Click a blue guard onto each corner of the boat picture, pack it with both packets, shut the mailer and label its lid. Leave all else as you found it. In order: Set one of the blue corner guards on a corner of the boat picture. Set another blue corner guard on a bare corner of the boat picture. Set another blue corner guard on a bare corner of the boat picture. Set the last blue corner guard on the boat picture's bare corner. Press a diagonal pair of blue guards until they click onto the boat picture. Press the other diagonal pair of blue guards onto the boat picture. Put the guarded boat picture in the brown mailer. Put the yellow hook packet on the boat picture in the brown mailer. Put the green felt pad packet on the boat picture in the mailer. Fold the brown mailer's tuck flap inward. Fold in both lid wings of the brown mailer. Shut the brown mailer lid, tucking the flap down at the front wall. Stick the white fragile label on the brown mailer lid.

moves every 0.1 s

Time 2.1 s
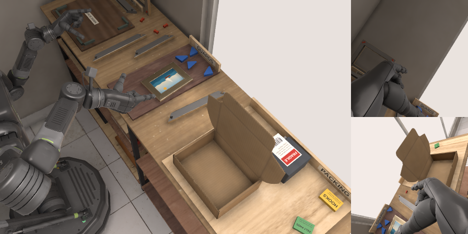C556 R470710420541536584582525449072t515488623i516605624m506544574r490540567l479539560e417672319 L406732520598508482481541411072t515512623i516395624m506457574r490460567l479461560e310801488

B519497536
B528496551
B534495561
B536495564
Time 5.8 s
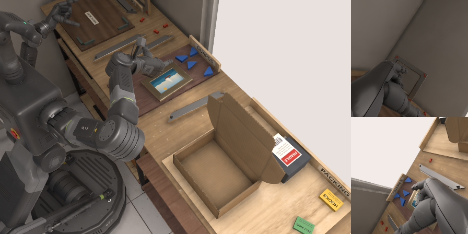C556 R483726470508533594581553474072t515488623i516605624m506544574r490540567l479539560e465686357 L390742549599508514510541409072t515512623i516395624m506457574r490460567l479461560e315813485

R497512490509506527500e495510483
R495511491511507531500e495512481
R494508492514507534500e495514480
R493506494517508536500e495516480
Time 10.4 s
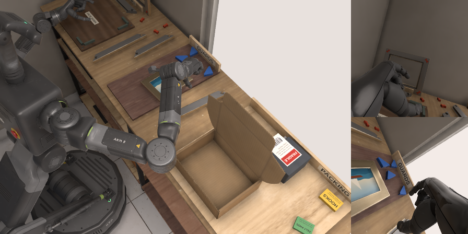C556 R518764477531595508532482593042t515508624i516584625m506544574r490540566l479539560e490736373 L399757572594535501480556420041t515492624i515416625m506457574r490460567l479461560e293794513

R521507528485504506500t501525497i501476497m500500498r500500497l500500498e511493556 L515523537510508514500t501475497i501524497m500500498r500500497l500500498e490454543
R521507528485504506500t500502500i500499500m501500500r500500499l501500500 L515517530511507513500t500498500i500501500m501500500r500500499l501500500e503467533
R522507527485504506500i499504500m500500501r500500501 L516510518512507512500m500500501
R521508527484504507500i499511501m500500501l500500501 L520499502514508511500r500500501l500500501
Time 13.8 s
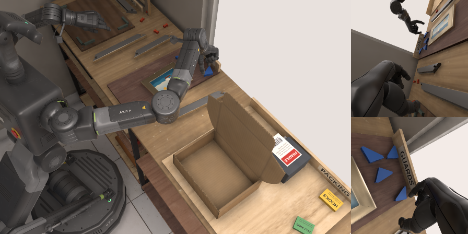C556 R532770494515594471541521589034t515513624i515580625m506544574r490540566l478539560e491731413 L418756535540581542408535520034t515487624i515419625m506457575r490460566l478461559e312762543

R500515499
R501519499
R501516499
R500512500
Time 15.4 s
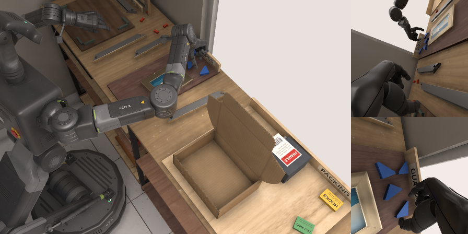C556 R523773507529592472528520594035t515513624i515581626m506543574r490540566l478539560e489732422 L417756535540581542408534520034t515487624i515419625m506457575r490460566l478461559e312762543

R483495537498485491500
R482495537498485490500
R483495534498486491500e487494528
R489496521499491494500
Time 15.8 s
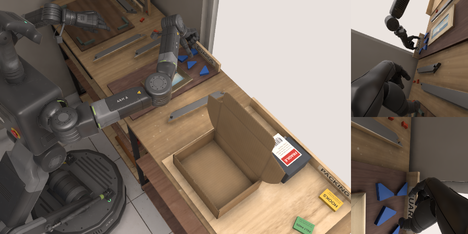C556 R517771523546586477510521597035t515513624i515581626m506543574r490540566l478539560e484731433 L417756535540581542408534520034t515487624i515419625m506457575r490460566l478461559e312762543

R496497507
R500499499500500500500
hold
hold
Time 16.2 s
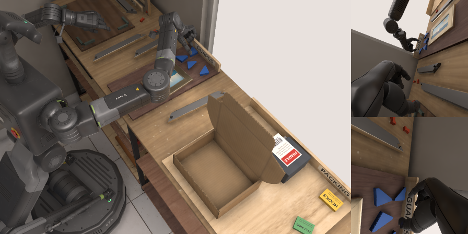C556 R516771525548585478508521597035t515513624i515581626m506543574r490540566l478539560e483730435 L417756535540581542408535520034t515487624i515419625m506457575r490460566l478461559e312762543

R503507498
R506515496
R507518495
R505514497
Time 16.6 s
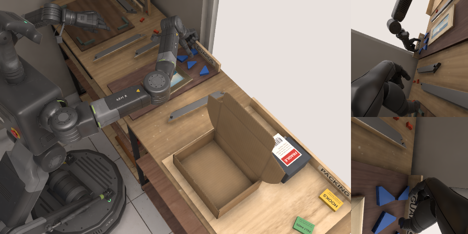C556 R518776524548585478508521597035t515513624i515581626m506544574r490540566l478539560e483733434 L417756535540581542408535520034t515487624i515419625m506457575r490460566l478461559e312762543

R502511498
R499508499
R494505502
R489505505
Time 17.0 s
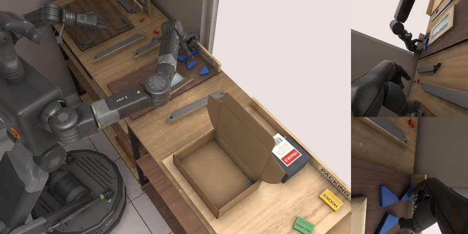C556 R518778524548585478508520598034t515513624i514580625m506543574r490540566l478539560e483734434 L417756535540581542408535520034t515487624i515419625m506457575r490460566l478461559e312762543

R485504507i501502500
R484503506
R490496503i502504500
R496489499500502501500
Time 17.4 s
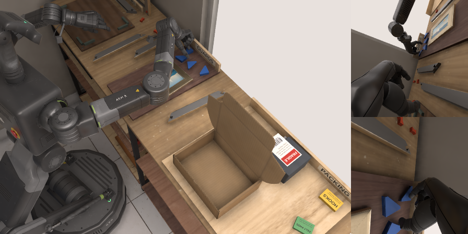C556 R513778527548585478509520598034t515513624i514579625m506543574r490540566l478539560e482734436 L417756535540581542408535520034t515487624i515419625m506457575r490460566l478461559e312762543

R503486494502506502500i502504500
R506487490505511503500i500501500
R509492486506514504500i500499500
R510496485507515504500i499498500
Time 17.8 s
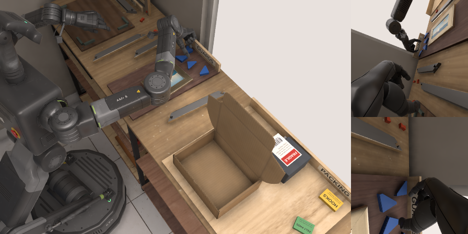C556 R515774524542588477521515597035t515513624i516582625m506543574r490540566l478539560e484733434 L417756535540581542408535520034t515487624i515419625m506457575r490460566l478461559e312762543

R510498485507516504500e506498488
R510497485507516504500
R510496485507516504500
R510497485507516505500
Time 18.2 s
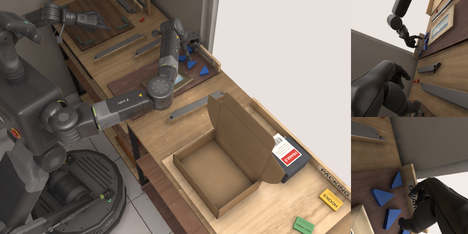C556 R519774518531592478541508591035t515513624i515581625m506543574r490540566l478539560e486733428 L417756535540581542408535520034t515487624i515419625m506457575r490460566l478461559e312762543

R510498484507516505500
R510497484507517504500
R510497484507517504500
R509497485507516504500
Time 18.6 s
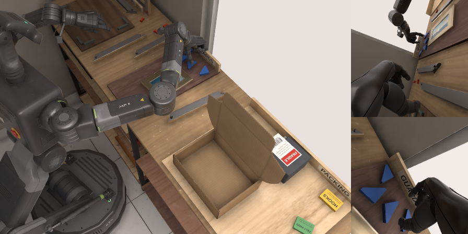C556 R523773512520596481561502579035t515513624i515581625m506543574r490540566l478539560e488734423 L417756535540581542408535520034t515487624i515419625m506457575r490460566l478461559e312762543

R510497485507516504500
R510497484507516504500
R510497484507516505500
R509498484507516505500
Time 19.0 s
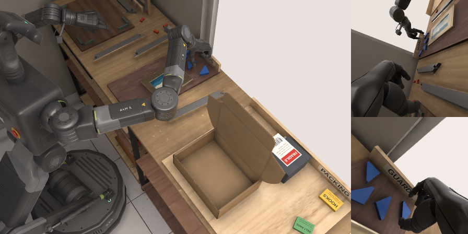C556 R527772506511599488578499563035t515513624i515581625m506543574r490540566l478539560e490735418 L417756535540581542408535520034t515487624i515419625m506457575r490460566l478461559e312762543

R510498484507516504500
R509498485507516504500e502499488
R509497484507516504500
R508497485507515504500
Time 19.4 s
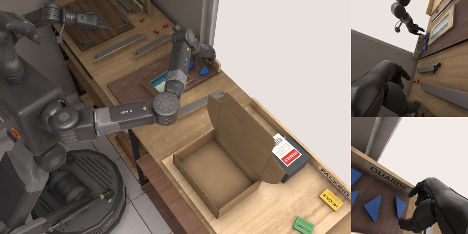C556 R531772500502600497590499544035t515513624i515581625m506543574r490540566l478539560e491735414 L418756535540581542408535520034t515487624i515419625m506457575r490460566l478461559e312762543

R506498490504510503500
R502498496501504501500
hold
hold
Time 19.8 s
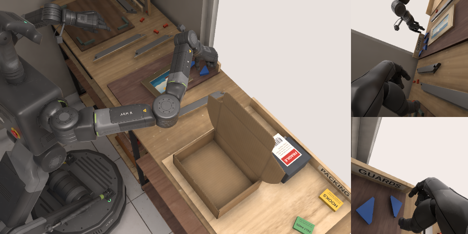C556 R532772498500600500594500535035t515513624i515581625m506543574r490540566l478539560e491735412 L418756535540581542408534520034t515487624i515419625m506457575r490460566l478461559e312762543

R499499500
R499506500
R498518501500499500500
R497524501
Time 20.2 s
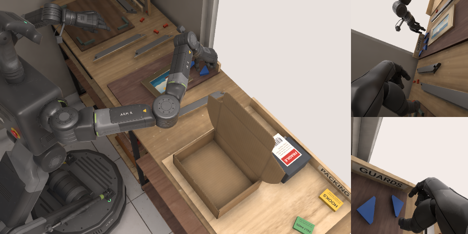C556 R532775498500600500593500536035t515513624i515581625m506543574r490540566l478539560e491737412 L417756535540581542408535520034t515487624i515419625m506457575r490460566l478461559e312762543

R498521500
R499516499
R499512499
R499509499
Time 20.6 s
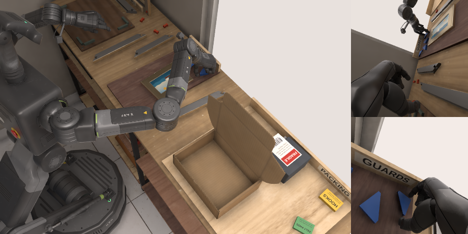C556 R532783498500600500593500536035t515513624i515581625m506543574r490540566l478539560e491740412 L418756535540581542408534520034t515487624i515419625m506457575r490460566l478461559e312762543

hold
R499503499500500500500
hold
hold
R499499499
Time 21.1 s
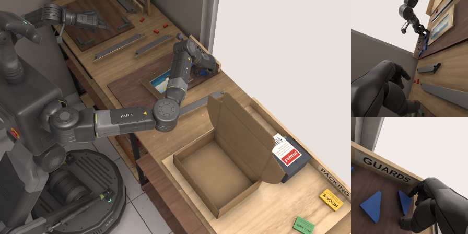C556 R532783498500600500593500536035t515513624i515581625m506543574r490540566l478539560e491741412 L417756535540581542408535520034t515487624i515419625m506457575r490460566l478461559e312762543

R499496500500499500500t500502500i500497500
Rt500505500i500495500
Ri500495500
R499497499t500504500i500495500
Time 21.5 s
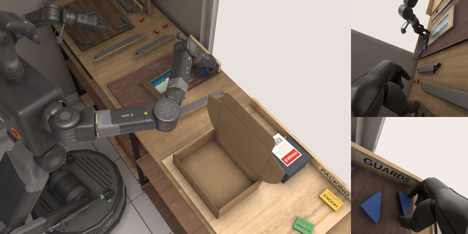C556 R532783499500600500593500537028t515517624i515576625m506543574r490540566l478539560e491740411 L418756535540581542408534520034t515487624i515419625m506457575r490460566l478461559e312762543

Rt500504500i500495500
hold
Rt499500500i500499500
Rt500503500i501496500r500500499
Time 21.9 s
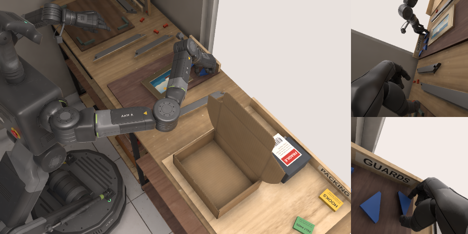C556 R532782499500600500593500537026t515518624i515574625m506543574r490540566l478539560e491740411 L418756535540581542408535520034t515487624i515419625m506457575r490460566l478461559e312762543

R499497499t500505499i501495499m500500497r500500497l501500497
R499491499t501506499i501494499
R499484499t501507499i500494499m500500497r500500497
R498482500499498500500m500500497r500500497l500500498
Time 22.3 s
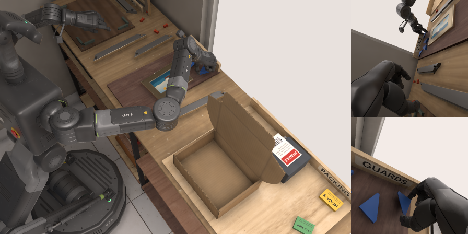C556 R531779498500600500593500537024t515519624i515573625m506543571r490540563l479539557e491739411 L418756535540581542408534520034t515487624i515419625m506457575r490460566l478461559e312762543

R496483501499495500500m500500497r500500497l500500498
R493487503499489500500t500506499m500500497l500501498e501492498
R491492504499484500500
R489496504499482500500m500501498r500501499l500501499
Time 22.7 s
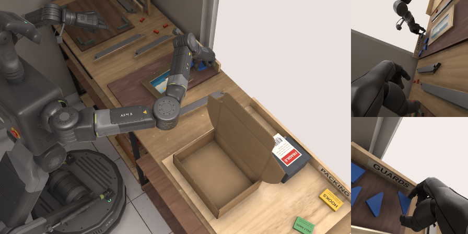C556 R529774500500600498585501552024t515519624i515573625m506544567r490540561l479540554e492736411 L417756535540581542408534520034t515487624i515419625m506457575r490460566l478461559e312762543

R489498504499482501500
R489499504499482501500
R490499504499483500500r500501499
R489499504499483500500
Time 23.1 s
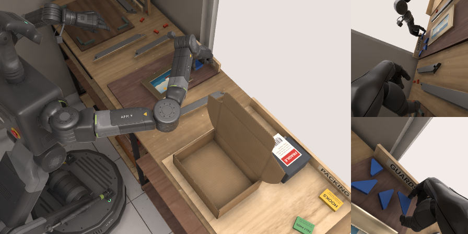C556 R525774502500600497570502572025t515519624i515573625m506544566r490541560l478540554e492737409 L418756535540581542408534520034t515487624i515419625m506457575r490460566l478461559e312762543

R489499504499484501500
R490499504499484501500
R490499504499484500500
R490499504499483500500
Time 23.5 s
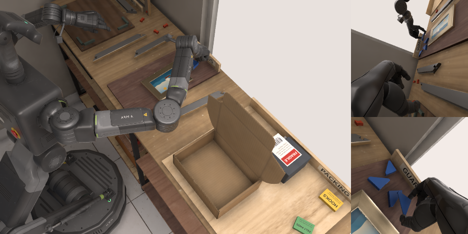C556 R521775504501600495551504586025t515519624i515573625m506544566r490541559l478540554e492738409 L418756535540581542408534520034t515487624i515419625m506457575r490460566l478461559e312762543

R490499504499483501500
R490498504499484501500
R489498504499484500500e500498506
R489499503499484500500e500497506
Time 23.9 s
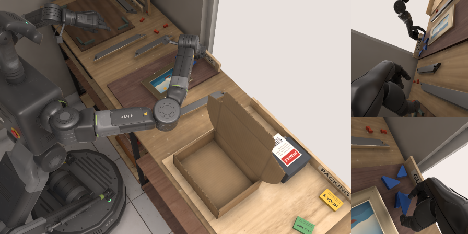C556 R517775505501600493530506595025t515519624i515573625m506544566r490541559l478540554e492738410 L418756535540581542408534520034t515487624i515419625m506457575r490460566l478461559e312762543

R489499503499483500500
R489499504499483501500
R490499504498484501500
R490499504498484500500
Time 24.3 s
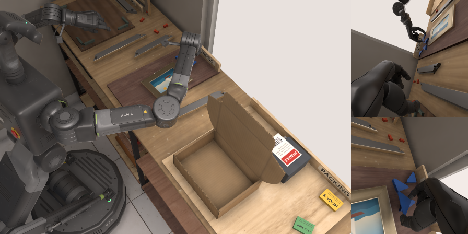C556 R513775507502600491506508599025t515519624i515573625m506544566r490541559l478540554e491738413 L418756535540581542408534520034t515487624i515419625m506457575r490460566l478461559e312762543

R490499504499484500500
R490499503499484500500
R489498503499483501500
R489499503499483501500
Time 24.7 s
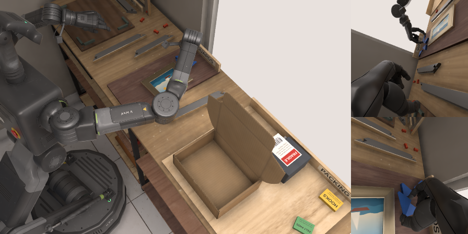C556 R509774509504599491483510598025t515519624i515573625m506544566r490541559l478540554e490739417 L418756535540581542408534520034t515487624i515419625m506457575r490460566l478461559e312762543

R489499504499484500500
R490499504498484500500
R490498504498484500500
R490499504499484500500
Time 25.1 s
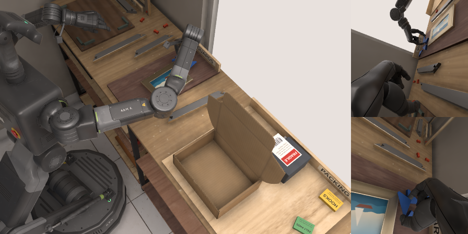C556 R505775511506599490461512591025t515519624i515573625m506544566r490541559l478540554e488739423 L417756535540581542408534520034t515487624i515419625m506457575r490460566l478461559e312762543

R489499503499483500500
R489499503499483501500
R490498503499484501500
R490499504498484500500
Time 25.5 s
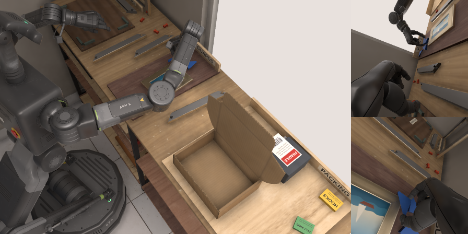C556 R501775512507599490440513579025t515519624i515573625m506544566r490541559l478540554e485738430 L417756535540581542408534520034t515487624i515419625m506457575r490460566l478461559e312762543

R490499503498485500500t501505499
R493499502499490500500
hold
hold
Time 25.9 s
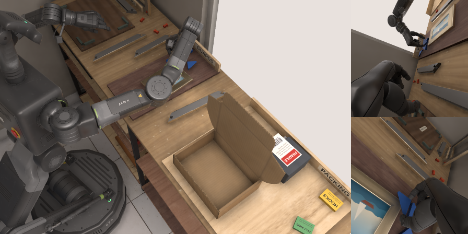C556 R499775513509599489431514571025t516519624i515573625m506544566r490541559l478540554e483737435 L417756535540581542408535520034t515487624i515419625m506457575r490460566l478461559e312762543

hold
hold
hold
R500499499
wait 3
R500506500498499500500
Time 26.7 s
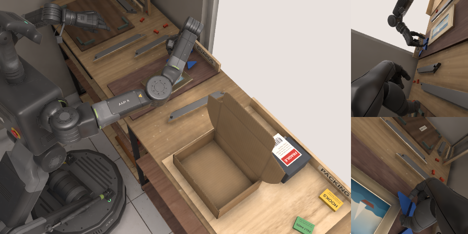C556 R499775513509599489431514571025t516519624i515573625m506544566r490541559l478540554e483737435 L417756535540581542408535520034t515487624i515419625m506457575r490460566l478461559e312762543

R500513500497499501500
R500515500497500501500
R500511499
R499506497e501501497
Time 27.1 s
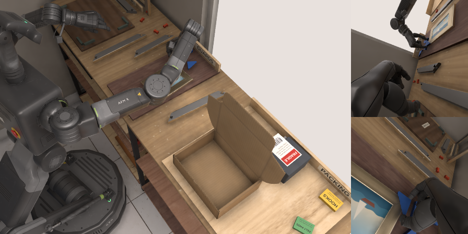C556 R499780513508599486431516571025t516519624i515573625m506544566r490541559l478540554e481739437 L417756536540581542408535520034t515487624i515419625m506457575r490460566l478461559e312762543

R499502495t500504500i500496500
R499499495t500501500i500499500
Rt500499500i500501500
Rt500499500
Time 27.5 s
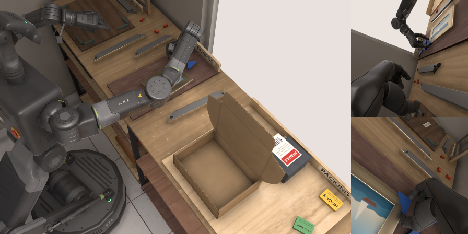C556 R499781512508599486431516571026t516518624i515574625m506544566r490541559l478540554e483739435 L417756535540581542408535520034t515487624i515419625m506457575r490460566l478461559e312762543

Rt500498500i500502500
Rt500498500i500502500
Rt500498500
Rt500499500i500502500m500499503r500500502l500500502
